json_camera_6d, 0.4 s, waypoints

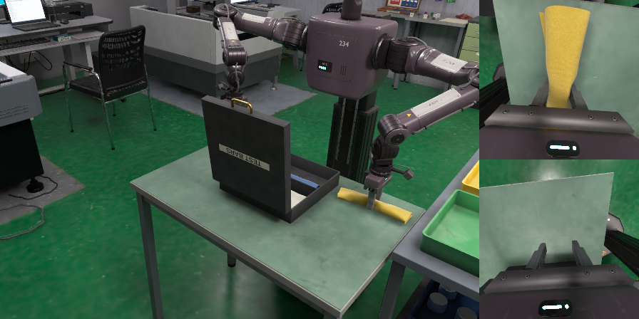R -23 -132 1620, -2 88 48, 67 -35 65, 52. L 451 146 1361, -1 87 49, -66 37 -66, 39. Base. Camera 797, 1 -88 -48
{"right": {"position": [-0.023, -0.132, 1.620], "rotation": [-0.740, -0.335, 0.584, 0.673, -0.348, 0.653], "gripper": 0.052}, "left": {"position": [0.451, 0.146, 1.361], "rotation": [0.754, 0.328, -0.569, -0.657, 0.367, -0.659], "gripper": 0.039}, "base": [0.000, 0.000, 0.000]}

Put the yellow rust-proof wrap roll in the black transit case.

{"right": {"position": [-0.023, -0.132, 1.620], "rotation": [-0.740, -0.334, 0.584, 0.673, -0.348, 0.653], "gripper": 0.052}, "left": {"position": [0.472, 0.073, 1.349], "rotation": [0.755, 0.319, -0.572, -0.638, 0.558, -0.531], "gripper": 0.031}, "base": [0.000, 0.000, 0.000]}
